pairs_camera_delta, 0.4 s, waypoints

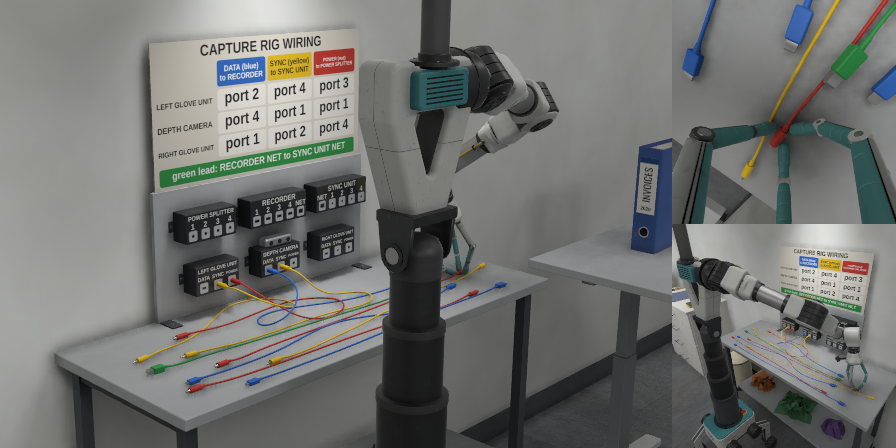R 327 124 2748, 24 91 35, -76 -4 65, 21, tips 0 -18 199, 13 7 197, -16 9 199. Base. Camera 843, 1 -97 -26

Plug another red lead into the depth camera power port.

position x=+6 y=+14 z=+2 rotation rx=-0.1 ry=+0.0 rz=-0.1 grip=+5 thumb thumb_x=+0 thumb_y=+0 thumb_z=+0 index index_x=+7 index_y=+4 index_z=+4 middle middle_x=-1 middle_y=+0 middle_z=+0 | base forward=+0 left=+0 turn_left=+0.0
